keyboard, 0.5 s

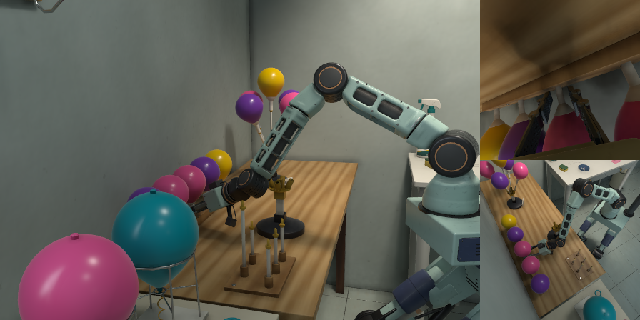R -166 463 1357, -69 46 56, -63 -1 -78, 40. Base. Camera 517, -1 22 98, 100 3 0

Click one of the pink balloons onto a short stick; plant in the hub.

> a1 f1 w1 x40
